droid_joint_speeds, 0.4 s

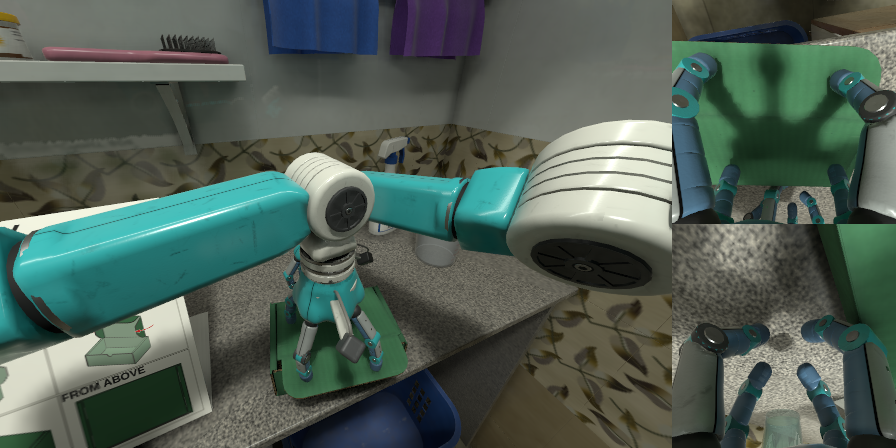R joints 52 2 -37 41 42 -69 -76, 549 -43 47, 11 23 -97, -33 93 18, 35, tips 0 -24 123, 26 0 123, 0 24 123, -24 0 124. L joints 50 -2 -59 71 41 -94 28, 384 -56 93, 1 0 -100, -74 68 -1, 105, tips 0 52 126, 68 0 123, 0 -66 123, -66 0 123. Torso joints 643. Base. Head -12 30. Camera 165 -19 402, 85 -18 -50, -21 -98 0

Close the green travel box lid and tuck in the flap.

[0.00, 0.00, 0.00, 0.00, 0.00, 0.00, 0.00, 0.73, 0.000, 0.000, 0.000, -0.004, 0.000, 0.000, 0.000, 0.000, 0.000, 0.000, 0.000, 0.000, 0.10, 0.04, 0.13, 0.14, 0.09, -0.18, 0.02, 0.17, 0.000, 0.000, 0.000, 0.000, 0.000, 0.000, 0.000, 0.000, 0.000, 0.000, 0.000, 0.000, 0.000, 0.000, 0.000, 0.000, 0.00, 0.00]
